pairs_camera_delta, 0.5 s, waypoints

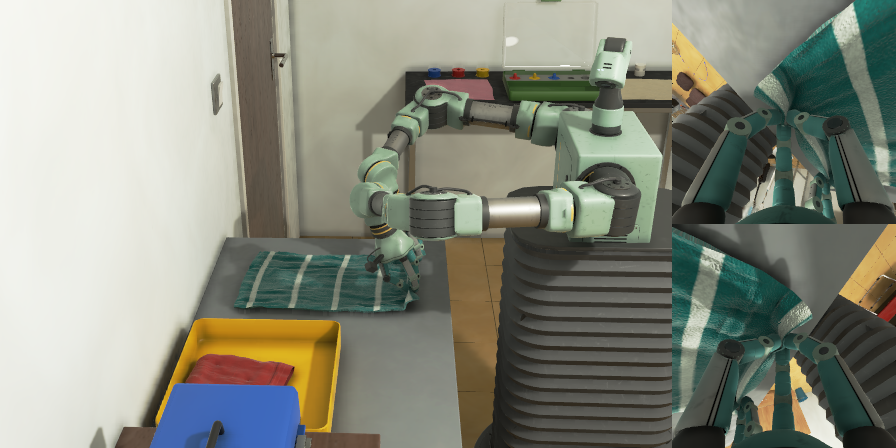R 200 77 2172, 43 83 35, 89 -32 -32, 2, tips 0 -12 145, 7 3 147, -8 3 147. L 177 143 2042, 42 84 35, -90 32 31, 3, tips 0 11 145, 9 -5 147, -7 -4 148. Base. Camera 1891, -2 -89 -45

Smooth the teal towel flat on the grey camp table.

R: position x=-16 y=-2 z=+1 rotation rx=-1.7 ry=+5.4 rz=-10.7 grip=+36 thumb thumb_x=+0 thumb_y=+26 thumb_z=-17 index index_x=-36 index_y=-19 index_z=-35 middle middle_x=+37 middle_y=-20 middle_z=-35 | L: position x=-16 y=-1 z=+0 rotation rx=-1.9 ry=+5.8 rz=-10.8 grip=+33 thumb thumb_x=+0 thumb_y=-26 thumb_z=-17 index index_x=-35 index_y=+20 index_z=-32 middle middle_x=+35 middle_y=+21 middle_z=-35 | base forward=+0 left=+0 turn_left=+0.0
